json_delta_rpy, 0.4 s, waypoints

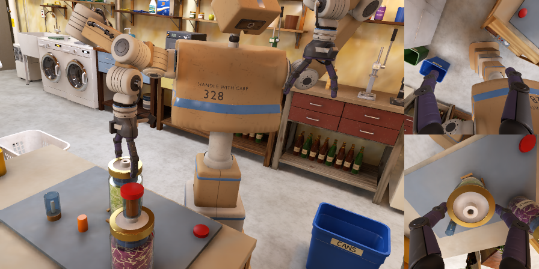R 390 -326 1023, 0 0 -100, 85 52 0, 84, tips 0 -52 146, 0 49 146. L 282 201 1240, 0 0 -100, 0 -100 0, 126, tips 0 75 146, 0 -74 147. Base. Camera 1100 -199 1429, -92 10 -39, 7 99 9

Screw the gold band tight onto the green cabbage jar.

{"right": {"position": {"x": 0.1, "y": -1.3, "z": -1.3}, "rotation": {"roll": 0.0, "pitch": 0.1, "yaw": -43.7}, "grip": 0.55, "thumb": {"thumb_x": 0.0, "thumb_y": 11.7, "thumb_z": 0.2}, "index": {"index_x": 0.0, "index_y": -16.7, "index_z": -0.5}}, "left": {"position": {"x": 0.0, "y": 0.0, "z": 0.1}}}
